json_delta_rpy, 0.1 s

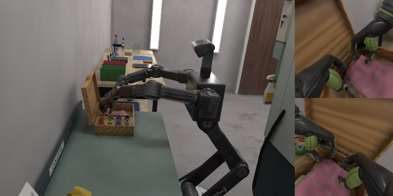R 611 -177 64, -6 37 -93, 99 17 0, 26, tips 15 26 124, 24 67 125, 6 67 125, -10 40 66, -22 39 59. L 621 -90 73, -7 -23 -97, -90 43 -4, 26, tips 15 -26 124, 24 -67 125, 6 -67 125, -10 -40 66, -22 -39 59. Base. Camera 490 1547 792, -7 -93 -35, -100 5 7

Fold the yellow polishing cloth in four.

{"right": {"position": {"x": 2.8, "y": -0.6, "z": 6.8}, "rotation": {"roll": -0.3, "pitch": -1.8, "yaw": -1.0}}, "left": {"position": {"x": -0.9, "y": 3.3, "z": 6.8}, "rotation": {"roll": 0.0, "pitch": 0.0, "yaw": 1.0}}}
